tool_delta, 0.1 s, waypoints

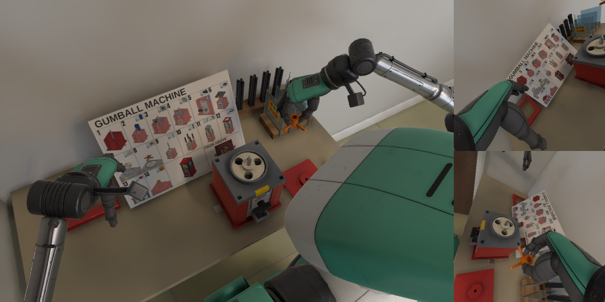R 183 645 536, -1 100 0, -100 -1 7, 14, tips 15 33 124, 24 61 125, 6 63 125, -10 43 56, -22 42 51. L -226 608 299, -1 100 0, 9 0 -100, 96, tips 15 16 121, 21 -108 123, 4 -110 123, -13 -111 119, -28 -108 100. Base. Camera 925, 1 83 56, 100 -1 0

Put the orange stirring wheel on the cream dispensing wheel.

R576586503499500520486t503524490i498489496m499487494r500500500l500500500 L500500500500500500500t501501500i500496497m500500500r500500500l500500500 B500500500
